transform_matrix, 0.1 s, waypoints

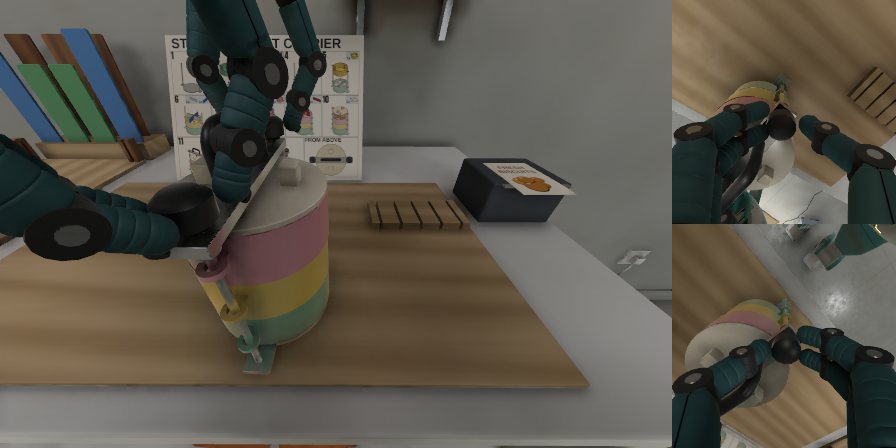R 282 66 186, 0 0 -100, -79 62 0, 23, tips 0 -21 145, 12 19 146, -12 21 146. L 429 63 185, 0 0 -100, 54 -84 0, 25, tips 0 22 146, 12 -20 147, -12 -21 147. Base. Head 0 37. Camera 195 0 234, 80 0 -60, 0 -100 0
right matrix: -0.618 -0.786 -0.001 0.282 -0.786 0.618 -0.001 0.066 0.002 0.000 -1.000 0.186; gripper: 0.023; thumb: 0.000 -0.021 0.145; index: 0.012 0.019 0.146; middle: -0.012 0.021 0.146
left matrix: 0.840 0.542 0.003 0.429 0.542 -0.840 -0.002 0.063 0.002 0.003 -1.000 0.185; gripper: 0.025; thumb: 0.000 0.022 0.146; index: 0.012 -0.020 0.147; middle: -0.012 -0.021 0.147
base: 0.000 0.000 0.000
head: -0.001 0.649

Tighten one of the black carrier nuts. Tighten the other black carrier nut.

right matrix: -0.622 -0.783 0.000 0.282 -0.783 0.622 -0.002 0.066 0.002 -0.002 -1.000 0.186; thumb: 0.000 -0.019 0.145; index: 0.012 0.018 0.146; middle: -0.012 0.019 0.146
left matrix: 0.843 0.539 0.003 0.429 0.539 -0.843 -0.001 0.063 0.002 0.003 -1.000 0.185; thumb: 0.000 0.019 0.146; index: 0.012 -0.018 0.147; middle: -0.012 -0.018 0.147
head: -0.002 0.642
